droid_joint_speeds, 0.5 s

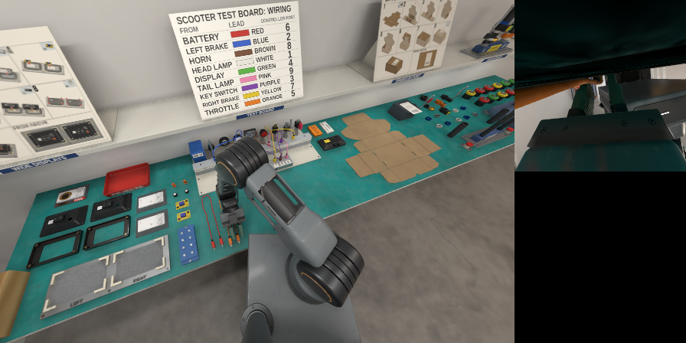R joints -45 58 104 23 71 8, 208 249 822, -78 -25 -57, 31 -95 0, 25. Torso joints 543. Base. Head 0 55. Camera 12 167 1559, 57 0 -82, 0 -100 0

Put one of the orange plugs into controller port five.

[0.00, 0.00, 0.00, 0.00, -0.01, 0.00, 1.00, 0.000, 0.000, 0.000, 0.000, 0.00, 0.00]
